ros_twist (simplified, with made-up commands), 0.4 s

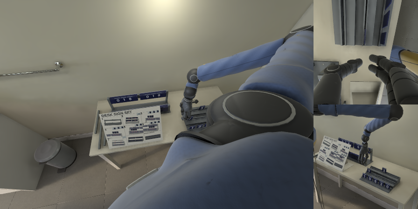R 368 -563 136, -5 4 -100, -86 51 6, 16, tips 0 -20 176, 15 18 178, -15 18 178. Base. Head -41 52. Camera 110 -60 953, 47 -40 -79, -65 -76 0

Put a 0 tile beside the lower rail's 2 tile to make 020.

twist: {linear: {x: -0.194, y: -0.114, z: -0.041}, angular: {x: 0.00, y: 0.00, z: 0.00}}
gripper: {position: 0.016}
thumb: {thumb_x: 0.000, thumb_y: 0.000, thumb_z: 0.000}
index: {index_x: 0.000, index_y: 0.000, index_z: 0.000}
middle: {middle_x: 0.000, middle_y: 0.000, middle_z: 0.000}
cmd_vel: {linear: {x: 0.000, y: 0.000}, angular: {z: 0.000}}
head: {pan: 0.00, tilt: 0.00}
